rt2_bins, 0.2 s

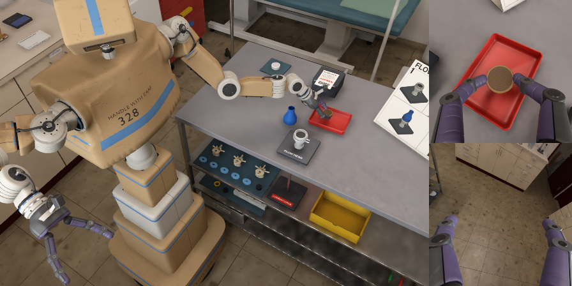R 356 -463 1251, 87 -2 -50, 17 -92 34, 126, tips 0 -74 146, 0 74 147. L 520 625 858, 56 38 -74, 57 -82 0, 37, tips 0 26 146, 0 -27 146. Base. Camera 837 -569 2042, -41 51 -76, 82 57 -6

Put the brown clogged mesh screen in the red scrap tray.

0 128 128 128 128 128 128 0 128 128 128 128 128 128 126 127 114 124 135 128 210 128 128 128 128 128 128 128 128 128
